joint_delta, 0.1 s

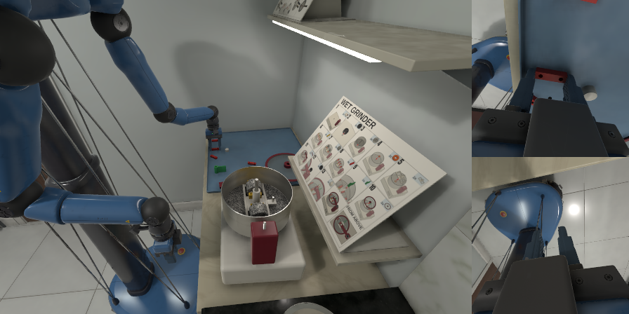R joints 0 -36 116 0 -80 0, 204 -216 74, -1 0 -100, 0 -100 0, 26. L joints 49 11 64 6 -83 40, 347 481 21, -1 -17 -99, 100 0 -1, 46. Torso joints 822. Base. Camera 409 -620 758, 4 80 -59, 100 -8 -4

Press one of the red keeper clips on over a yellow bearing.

L500500501500499500460 B500500500
